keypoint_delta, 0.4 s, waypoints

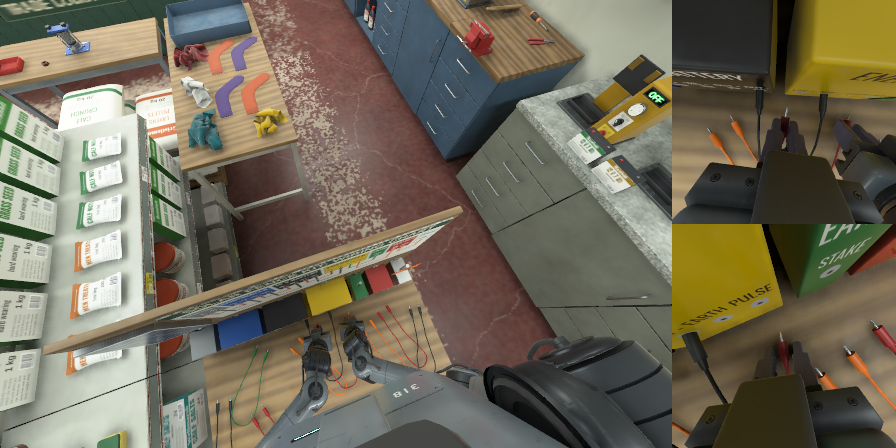R 59 1044 -35, -4 93 36, 99 -1 12, 26. L -70 974 -73, -7 93 35, 98 0 21, 11. Base. Camera 1060, 0 93 36, 100 0 0

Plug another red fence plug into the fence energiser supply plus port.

R500500501522500503477500497 L500500500490500498511500502
